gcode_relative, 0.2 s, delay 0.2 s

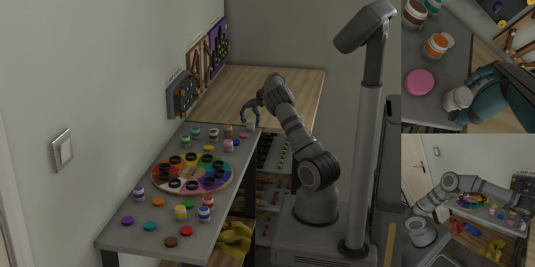R 363 -477 41, 0 0 -100, 93 -38 0, 50, tips 13 8 104, 18 70 105, 3 71 105. Base. Camera -4 1459 952, 26 -86 -44, -96 -27 -4

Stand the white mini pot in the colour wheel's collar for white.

G91 G1 X-0.1 Y0.2 Z-1.2 A0.0 B0.0 C0.0 S15.9
M100 (thumb) 0.5 4.5 -0.4
M100 (index) 0.0 -2.6 0.0
M100 (middle) 0.0 -2.0 -0.4
